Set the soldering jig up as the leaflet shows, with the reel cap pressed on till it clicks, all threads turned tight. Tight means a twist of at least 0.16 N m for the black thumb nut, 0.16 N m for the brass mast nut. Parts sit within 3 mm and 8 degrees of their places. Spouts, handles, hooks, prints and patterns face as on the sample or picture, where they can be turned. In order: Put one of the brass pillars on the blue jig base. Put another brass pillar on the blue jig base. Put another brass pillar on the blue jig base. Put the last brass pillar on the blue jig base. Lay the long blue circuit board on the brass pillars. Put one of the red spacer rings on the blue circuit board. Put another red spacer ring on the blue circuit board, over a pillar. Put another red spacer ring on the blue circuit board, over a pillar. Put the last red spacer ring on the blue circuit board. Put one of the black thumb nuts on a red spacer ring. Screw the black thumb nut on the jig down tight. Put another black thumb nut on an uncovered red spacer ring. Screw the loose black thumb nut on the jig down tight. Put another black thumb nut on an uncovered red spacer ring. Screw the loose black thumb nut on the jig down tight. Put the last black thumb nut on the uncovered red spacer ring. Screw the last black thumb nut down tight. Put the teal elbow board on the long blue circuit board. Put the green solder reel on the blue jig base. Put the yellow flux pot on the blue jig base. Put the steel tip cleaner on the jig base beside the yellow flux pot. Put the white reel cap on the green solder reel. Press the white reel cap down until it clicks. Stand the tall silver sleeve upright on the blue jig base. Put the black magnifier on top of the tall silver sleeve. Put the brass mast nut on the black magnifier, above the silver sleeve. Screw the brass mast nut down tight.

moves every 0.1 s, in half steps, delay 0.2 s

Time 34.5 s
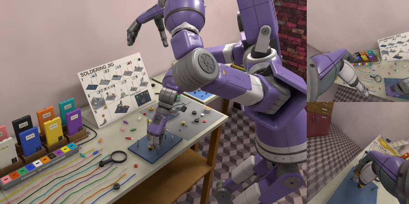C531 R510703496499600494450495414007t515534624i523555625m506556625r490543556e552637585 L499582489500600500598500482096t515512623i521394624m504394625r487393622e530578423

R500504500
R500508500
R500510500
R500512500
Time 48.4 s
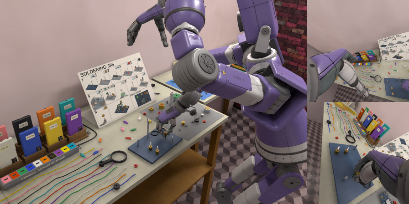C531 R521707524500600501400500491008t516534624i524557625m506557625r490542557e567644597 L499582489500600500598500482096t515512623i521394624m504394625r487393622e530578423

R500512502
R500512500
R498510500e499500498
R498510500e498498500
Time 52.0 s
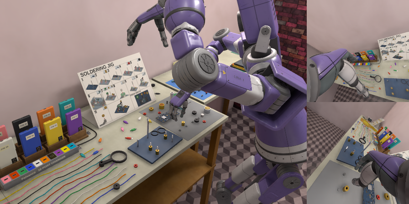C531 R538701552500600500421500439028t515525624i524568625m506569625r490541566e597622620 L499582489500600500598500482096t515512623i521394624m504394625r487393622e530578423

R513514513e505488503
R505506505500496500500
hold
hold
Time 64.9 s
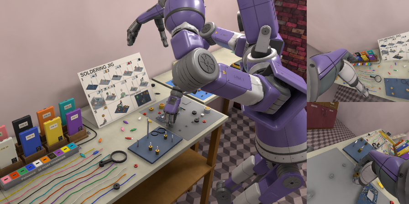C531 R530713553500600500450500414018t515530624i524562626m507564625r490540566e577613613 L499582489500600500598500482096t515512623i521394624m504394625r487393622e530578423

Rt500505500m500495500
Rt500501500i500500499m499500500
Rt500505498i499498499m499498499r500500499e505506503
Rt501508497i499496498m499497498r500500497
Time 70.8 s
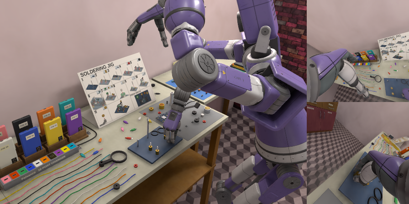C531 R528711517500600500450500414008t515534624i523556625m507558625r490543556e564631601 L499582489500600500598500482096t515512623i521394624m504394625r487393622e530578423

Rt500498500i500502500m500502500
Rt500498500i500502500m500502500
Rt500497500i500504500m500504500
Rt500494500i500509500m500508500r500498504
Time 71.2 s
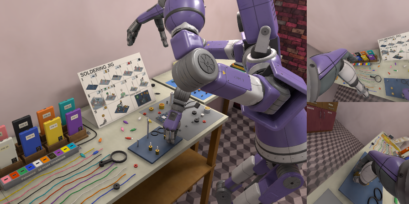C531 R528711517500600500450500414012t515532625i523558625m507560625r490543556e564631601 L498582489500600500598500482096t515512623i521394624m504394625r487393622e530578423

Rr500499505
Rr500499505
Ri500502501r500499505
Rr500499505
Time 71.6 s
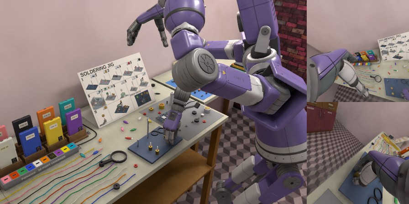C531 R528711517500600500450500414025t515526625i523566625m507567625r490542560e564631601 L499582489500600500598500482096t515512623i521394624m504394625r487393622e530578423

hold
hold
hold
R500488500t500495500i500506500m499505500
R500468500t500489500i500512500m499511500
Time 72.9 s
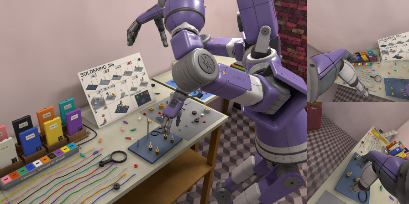C531 R527696523500600500430500429067t515506625i523588626m506588625r490541566e572627608 L499582489500600500598500482096t515512623i521394624m504394625r487393622e530578423

R496502542500538500500
R496504542500538500500
R496504542500538500500
R496506542502538500500
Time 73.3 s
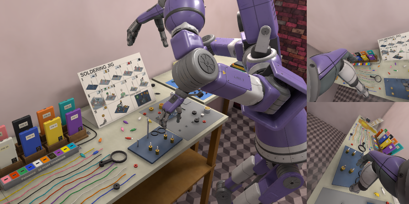C531 R527696531500600500415500448068t515506625i523588626m506588625r490541566e577629611 L499582489500600500598500482096t515512623i521394624m504394625r487393622e530578423

R498506543502538500500
R498506543500540500500e515502506
R498506543500538500500
R498508543500538500500
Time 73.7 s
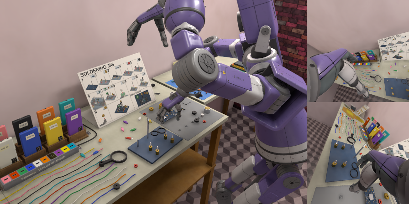C531 R526698540500600500404500473068t515506625i523588626m506588625r490541566e582631613 L498582489500600500598500482096t515512623i521394624m504394625r487393622e530578423

R498510543500538500500
R498508543500538500500
R498508543502538500500
R498508543502538500500
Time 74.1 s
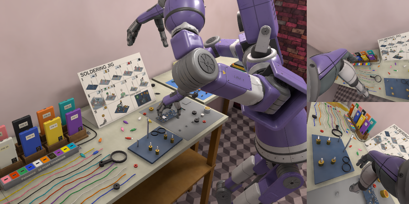C531 R526699549500600500400500500068t515506625i523588626m506588625r490541566e585632614 L498582489500600500598500482096t515512623i521394624m504394625r487393622e530578423

R498510541500540500500
R498510543500540500500
R498512543500538498500e498502500
R498510543500538500500e496500499
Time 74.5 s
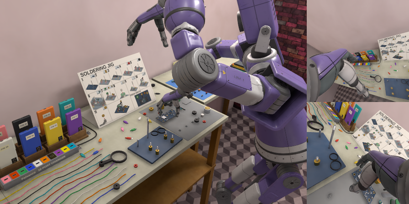C531 R525701558499600500404500528068t515506625i523588626m506588625r490541566e587633614 L499582489500600500598500482096t515512623i521394624m504394625r487393622e530578423

R498510541500538500500
R500514541502538500500
R501516537502536500500
R502518535500534500500
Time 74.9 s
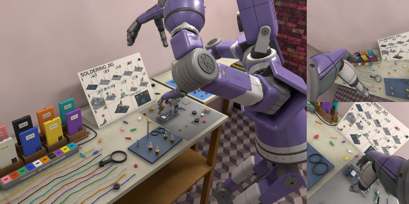C531 R525703566500600500415500553068t515506625i523588626m506588625r490541566e587634614 L498582489500600500598500482096t515512623i521394624m504394625r487393622e530578423

R501514523500522500500
R500508510500510500500
hold
R500500500
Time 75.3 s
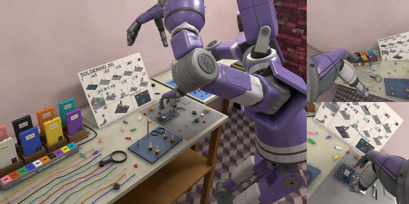C531 R525706574499600500430500571068t515506625i523588626m506588625r490541566e587636613 L499582489500600500598500482096t515512623i521394624m504394625r487393622e530578423

hold
R500502500
R500508500
R500512500
R500512502502500500500
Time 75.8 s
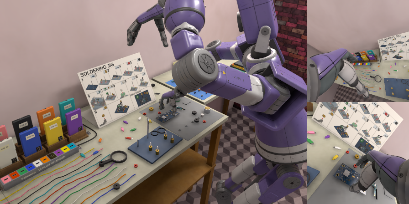C531 R525707573500600500430500571068t515506625i523588626m506588625r490541566e587637613 L499582489500600500598500482096t515512623i521394624m504394625r487393622e530578423

R500510502
R500510502
R500510500
R500510500
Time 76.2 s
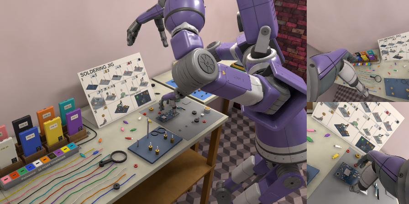C531 R525709574499600501430499571068t515506625i523588626m506588625r490541566e587637613 L498582489500600500598500482096t515512623i521394624m504394625r487393622e530578423

R500510500
R500512502
R502512500
R500510500
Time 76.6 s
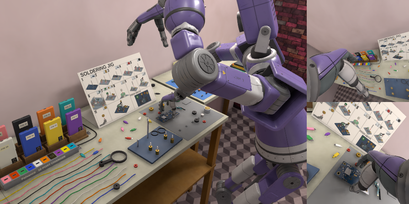C531 R525711574499600501430499571068t515506625i523588626m506588625r490541566e587638612 L499582489500600500598500482096t515512623i521394624m504394625r487393622e530578423

R500510500
R500512500
R500512500
R500510500
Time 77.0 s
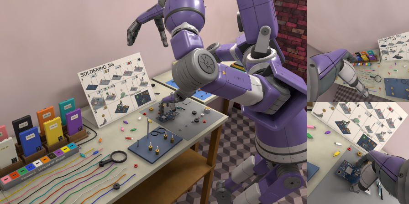C531 R525713574499600501430499571068t515506625i523588626m506588625r490541566e587639612 L499582489500600500598500482096t515512623i521394624m504394625r487393622e530578423

R500500500t501500500
R502500500
hold
hold
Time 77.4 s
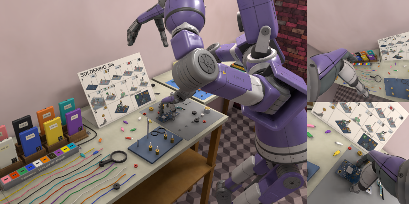C531 R525714574500600500430499571068t515505624i523588626m506588625r490541566e587640612 L499582489500600500598500482096t515512623i521394624m504394625r487393622e530578423

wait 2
R500502500502502500500t500503500i500499500m500497500
Rt500504500i500497500m500496500
R500504500
R500506500t500504500i500497500
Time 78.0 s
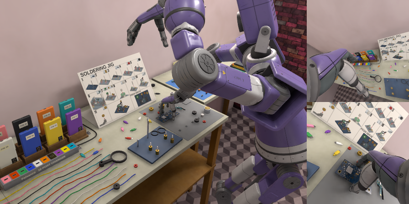C531 R525714574499600501430499572068t515505624i523588626m506588625r490541566e587640612 L499582489500600500598500482096t515512623i521394624m504394625r487393622e530578423

Rt500505500i500493500m500495500
Ri500497499
Rt501506500i500496499m500495500
Ri500496500m500496500
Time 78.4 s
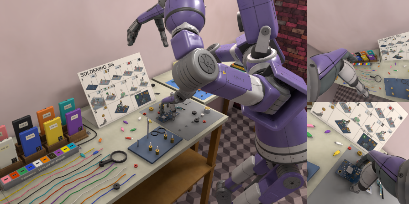C531 R525714574499600501430499572063t514506624i523584626m506584625r490541566e587640611 L499582488500600500598500482096t515512623i521394624m504394625r487393622e530578423

hold
Rt500506500
Rt500503500m500499500
Rt501508500i500498499m500498499r500500498
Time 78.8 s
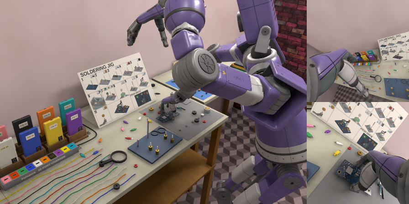C531 R525714574499600501430499572056t515507624i523579626m506579625r490541566e587640611 L499582488500600500598500482096t515512623i521394624m504394625r487393622e530578423

Rr500500497
Ri500497499m500497499
Ri500498500r500500497
Rr500500497
hold
R500496500m500498500r500501498
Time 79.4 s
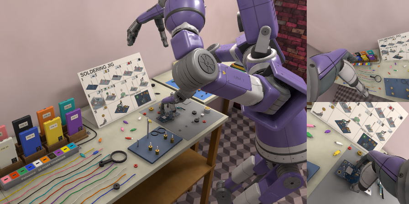C531 R525714574499600501430499572055t515508624i524578625m506578625r490541563e587640611 L499582488500600500598500482096t515512623i521394624m504394625r487393622e530578423

R501480496t500507500
R497462477t500506500
R495454445500498500500t500505500
R491456418500496500500r500500501
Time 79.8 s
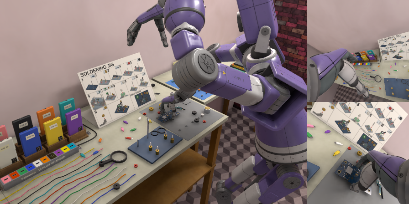C531 R525713573500600501430499572055t515509624i524579625m506578625r490542560e587640612 L498582489500600500598500482096t515512623i521394624m504394625r487393622e530578423

R488462405500496500500e435518456
R485466398500496500500e425520445
R485472398500496498500e427522435
R486478396500496498500e431526428
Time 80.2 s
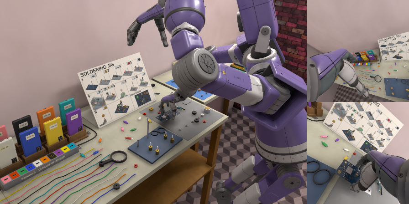C531 R524704559499600501429499570055t515509624i524579625m506578625r490542560e578642606 L499582489500600500598500482096t515512623i521394624m504394625r487393622e530578423

R482478395498494500500e433522420
R482484395e439522418
R480488394498496500500r500499501e443518410
R481494399500496500500e452514410
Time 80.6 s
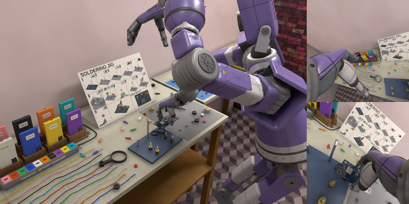C531 R520699538500600501427499568055t515509624i524579625m506578625r490542561e563647592 L499582489500600500598500482096t515512623i521394624m504394625r487393622e530578423

R481500401500494500500e458512410
R482508422
R485518449
R493520478
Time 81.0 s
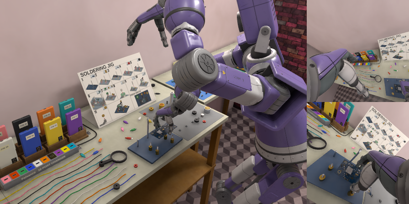C531 R516697517500600501425500566055t515509624i524579625m506578625r490541561e553650573 L498582489500600500598500482096t515512623i521394624m504394625r487393622e530578423

hold
hold
hold
R500500500500498500500
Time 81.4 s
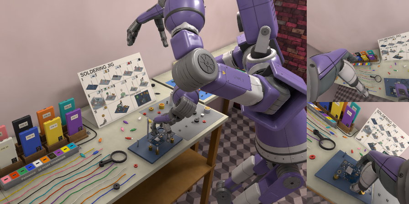C531 R514700510500600501424500565055t515509624i524579625m506578625r490541561e551652566 L499582489500600500598500482096t515512623i521394624m504394625r487393622e530578423

R501504502
R501508502500496500500
R501512502
R500512502
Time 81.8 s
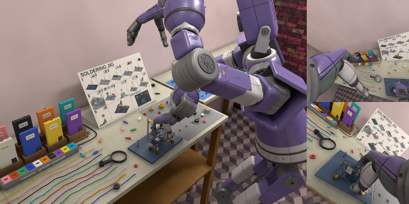C531 R515701510500600501424500565055t515509624i524579625m506578625r490541561e551652566 L499582489500600500598500482096t515512623i521394624m504394625r487393622e530578423

R500512502
R500512502
R500512502
R500510500
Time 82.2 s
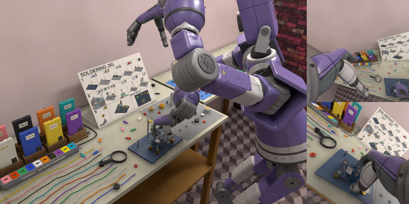C531 R515703510500600500423500564055t515509624i524579625m506578625r490541561e552653567 L498582489500600500598500482096t515512623i521394624m504394625r487393622e530578423

R500510500
R500512498
R500510500
R500508498
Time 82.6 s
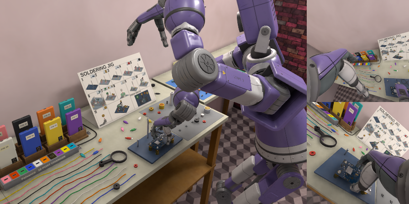C531 R515705510500600501423500564055t515509624i524579625m506578625r490541561e552654567 L499582489500600500598500482096t515512623i521394624m504394625r487393622e530578423

R500506500
R500504500
R498502501
R498504501
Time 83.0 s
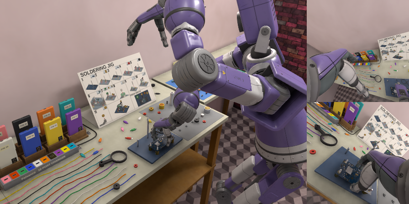C531 R515707510500600500423500564055t515509624i524579625m506578625r490541561e553655567 L499582489500600500598500482096t515512623i521394624m504394625r487393622e530578423

R500504502
R502504500
R502504500
R500506500
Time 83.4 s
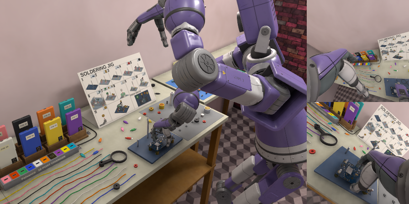C531 R514708510500600501423500564055t515509624i524579625m506578625r490541561e553655567 L499582489500600500598500482096t515512623i521394624m504394625r487393622e530578423

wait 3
Rt500502500i500499500m500499500
Rt500499500i500499500m500499500
Ri500501500m500501500
Rt500498500i500502500m500502500
Rt500498500i500503500m500503500
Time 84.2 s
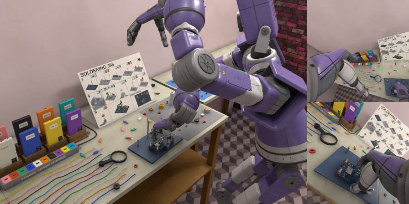C531 R515709510500600500423500564056t515507624i524579625m506578625r490541561e553655567 L499582489500600500598500482096t515512623i521394624m504394625r487393622e530578423

Rt500497500i500504500m500503500
Ri500506500m500507500r500500502
Rt500501500r500500503
Ri500504500r500500503
Rr500500503
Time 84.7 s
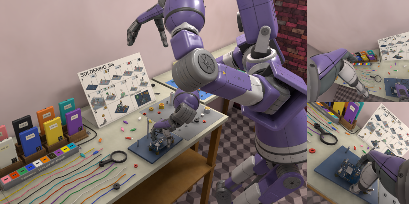C531 R515709510500600500423500564065t515505624i524584625m506584625r490541562e553655567 L499582489500600500598500482096t515512623i521394624m504394625r487393622e530578423

hold
hold
R502490500e495490505
R505470505
R509450521
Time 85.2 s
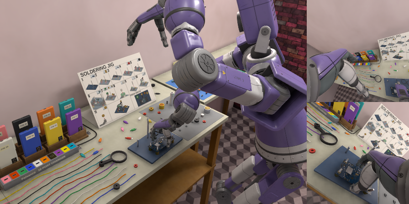C531 R515708510500600500423500564066t515506624i524587625m506587625r490541566e553655567 L499582489500600500598500482096t515512623i521394624m504394625r487393622e530578423

R518438545
R519444556
R513458550
R506476534e506480534
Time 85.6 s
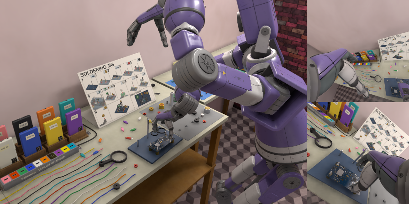C531 R517698516500600500423500564066t515506624i524587625m506587625r490541566e553652572 L498582488500600500598500482096t515512623i521394624m504394625r487393622e530578423

R501490515
R499498504500500500500
hold
hold
